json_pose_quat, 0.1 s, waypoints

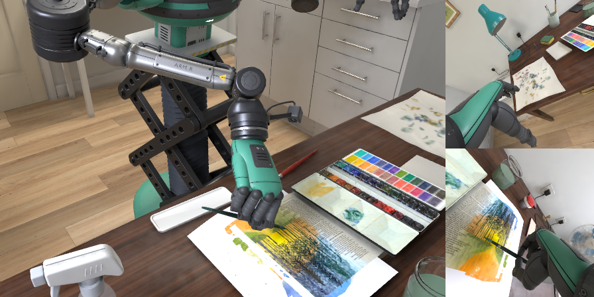R 566 -387 817, -12 -32 -94, 94 -35 0, 0, tips 18 35 106, 19 53 108, 6 43 67, -10 42 59, -22 41 54. L 407 330 999, 0 0 -100, -100 0 0, 96, tips 15 12 123, 21 -106 124, 4 -106 125, -13 -107 122, -28 -104 102. Base. Camera 863 -753 1270, -58 60 -55, 72 69 0
{"right": {"position": [0.566, -0.387, 0.817], "rotation": [0.100, 0.809, 0.560, -0.144], "gripper": 0.000, "thumb": [0.018, 0.035, 0.106], "index": [0.019, 0.053, 0.108], "middle": [0.006, 0.043, 0.067], "ring": [-0.010, 0.042, 0.059], "little": [-0.022, 0.041, 0.054]}, "left": {"position": [0.407, 0.330, 0.999], "rotation": [0.001, 0.707, -0.707, -0.001], "gripper": 0.096, "thumb": [0.015, 0.012, 0.123], "index": [0.021, -0.106, 0.124], "middle": [0.004, -0.106, 0.125], "ring": [-0.013, -0.107, 0.122], "little": [-0.028, -0.104, 0.102]}, "base": [0.000, 0.000, 0.000]}

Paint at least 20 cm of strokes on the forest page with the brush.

{"right": {"position": [0.527, -0.379, 0.840], "rotation": [0.098, 0.809, 0.560, -0.146], "thumb": [0.018, 0.039, 0.105], "index": [0.020, 0.049, 0.106], "middle": [0.006, 0.045, 0.065], "ring": [-0.010, 0.043, 0.058], "little": [-0.021, 0.041, 0.052]}, "base": [0.001, 0.000, 0.000]}
